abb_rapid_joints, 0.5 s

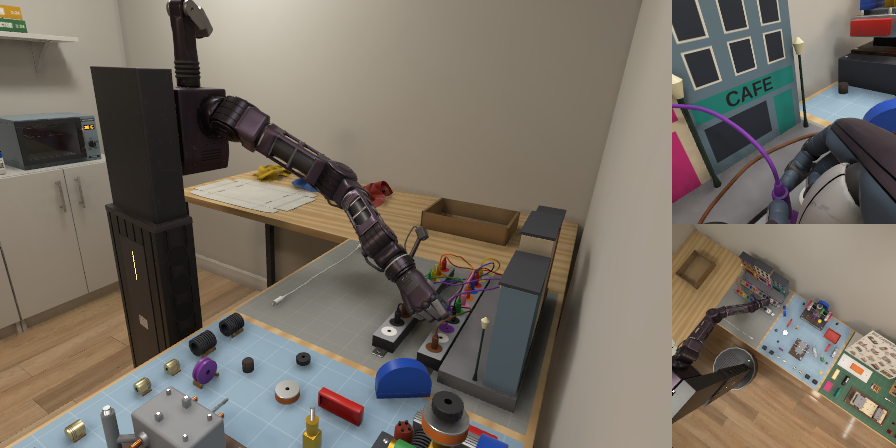R joints 46 49 127 65 -19 -31 5, 63 -803 56, 43 -61 -67, -82 -58 1, 2, tips 15 28 91, 16 48 92, 6 38 53, -8 36 47, -19 36 42. Torso joints 662. Base. Camera -612 -1045 490, 74 58 -35, 63 -78 3
MoveAbsJ [45.8,49.1,127.3,65.2,-18.9,-31.0,4.9], vmax, fine, tool0;
g_MoveTo 2.4;
Set_thumb [14.7,28.1,90.5];
Set_index [15.6,48.3,91.8];
Set_middle [5.6,37.9,52.9];
Set_ring [-8.2,36.5,47.1];
Set_little [-18.7,35.5,42.4];
Set_torso [662.5];
Set_base [0.0,0.0,0.0];

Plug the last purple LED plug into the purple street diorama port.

MoveAbsJ [44.5,48.9,128.3,63.7,-18.2,-29.8,4.9], vmax, fine, tool0;
g_MoveTo 0.0;
Set_thumb [16.1,36.0,86.4];
Set_index [17.2,41.2,87.9];
Set_middle [5.6,37.9,52.5];
Set_ring [-8.3,35.7,47.0];
Set_little [-18.5,35.6,42.5];
Set_base [0.0,-0.1,0.0];
